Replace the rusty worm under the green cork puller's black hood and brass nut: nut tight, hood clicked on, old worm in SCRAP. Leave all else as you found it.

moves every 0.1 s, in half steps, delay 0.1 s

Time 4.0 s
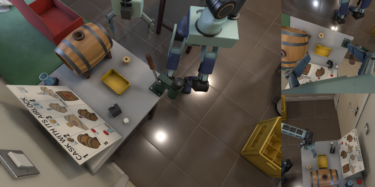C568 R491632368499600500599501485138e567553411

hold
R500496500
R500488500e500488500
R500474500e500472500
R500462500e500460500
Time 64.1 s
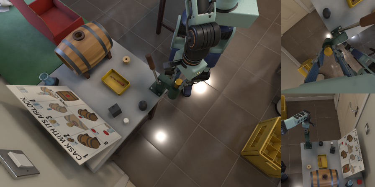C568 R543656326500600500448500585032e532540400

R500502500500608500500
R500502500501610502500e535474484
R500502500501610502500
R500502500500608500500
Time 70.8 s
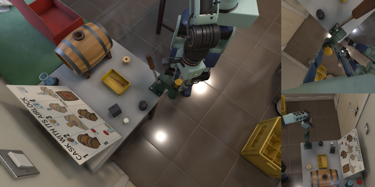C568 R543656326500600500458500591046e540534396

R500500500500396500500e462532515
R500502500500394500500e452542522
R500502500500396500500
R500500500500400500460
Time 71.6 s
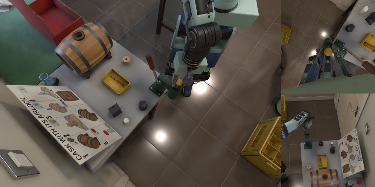C568 R543656325499600500400499495032e528545402

hold
hold
hold
R500500500502546499500e508492497
R500502500500592500500
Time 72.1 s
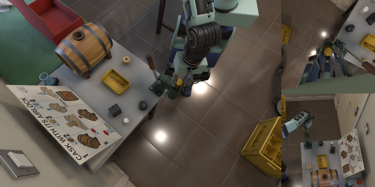C568 R543656325499600500400499494032e528545402

R501502502500608500500
R501502502500608500500
R501502502500606500500e529472486
R501502502500608500500
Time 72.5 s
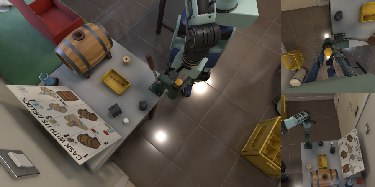C568 R543656325500600500429500571032e535537399

R501502502500608500500
R503502501502608499500
R502502499502608499500
R502502499501608502500e534482482
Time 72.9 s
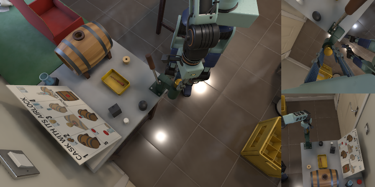C568 R543656326501600500503500600032e543531395

R502502499501608502500
R502502499502608499500
R502502499502606499500
R502502499503606501500
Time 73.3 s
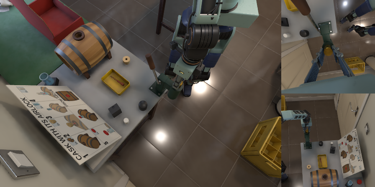C568 R543656326500600499575500567032e551528392

R502502499503606501500
R502502499500608500500
R501502497500610500500
R501502497500608500500e523494485
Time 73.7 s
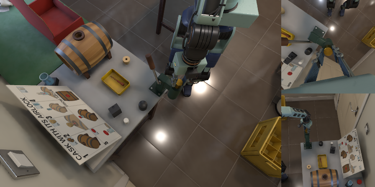C568 R543656326500600500600500502032e556526389

R499502498500608500500
R499502498500606500500
R499502498500608500500
R499502498500608500500
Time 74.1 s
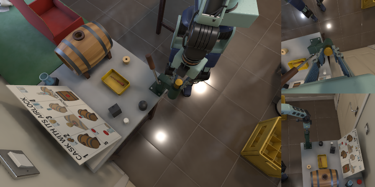C568 R543656326500600500571500429032e562524385

R499502498502606499500
R499502498502608499500
R499502498501608502500e522500486
R499502498501608502500
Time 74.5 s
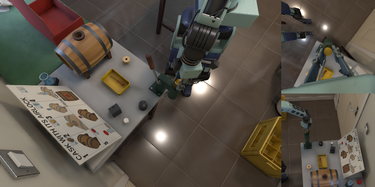C568 R543656326501600500497500400032e568523382

R497502499503606501500
R498502501502606499500
R498502501503608501500
R500502500503608501500
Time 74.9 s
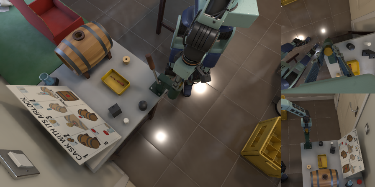C568 R543656326500600499419500441032e575523378

R500502500503610501500
R498502501502608499500
R498504501502606499500
R500504500502598499500e537508476
